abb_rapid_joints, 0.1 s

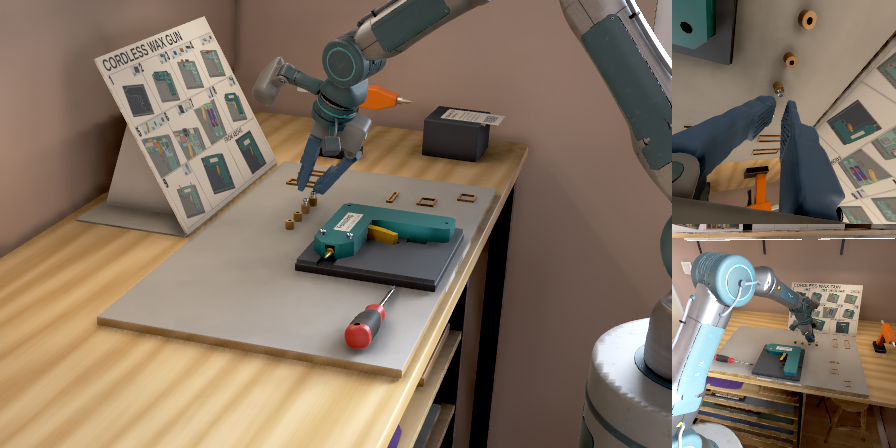R joints 26 34 91 -10 30 71, 646 -322 63, 33 -26 -91, 94 6 33, 12. Torso joints 116. Base. Camera 201 1349 628, 22 -91 -35, -97 -25 5
MoveAbsJ [25.8,34.3,91.1,-10.3,30.4,71.0], vmax, fine, tool0;
g_MoveTo 12.2;
Set_torso [116.4];
Set_base [0.0,0.0,0.0];

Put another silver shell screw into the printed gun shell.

MoveAbsJ [25.5,35.7,90.8,-10.9,29.4,71.9], vmax, fine, tool0;
Set_base [0.0,0.1,0.0];
